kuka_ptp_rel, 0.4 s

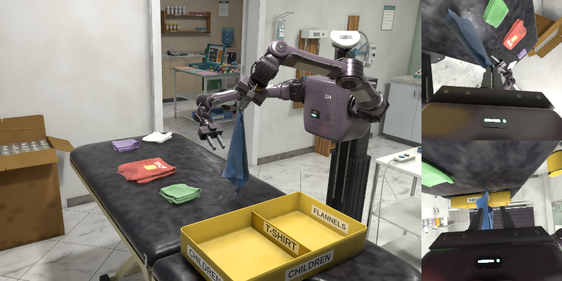R joints 78 57 -81 75 -59 49 33, 572 -201 1004, 5 87 -49, -100 6 0, 37. L joints 126 15 -118 46 -67 68 -4, 634 59 1249, 3 -63 -78, 59 -62 52, 3. Torso joints 723. Base. Camera 1455 1221 1576, -48 -82 -31, -86 50 2

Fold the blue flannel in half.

R: PTP_REL {A1 6.35, A2 -14.99, A3 -5.56, A4 -12.99, A5 -4.14, A6 7.64, A7 -4.69}
R: GRIP(33.9)
L: PTP_REL {A1 0.12, A2 0.14, A3 0.23, A4 0.28, A5 -0.16, A6 -0.23, A7 0.03}
L: GRIP(0.1)
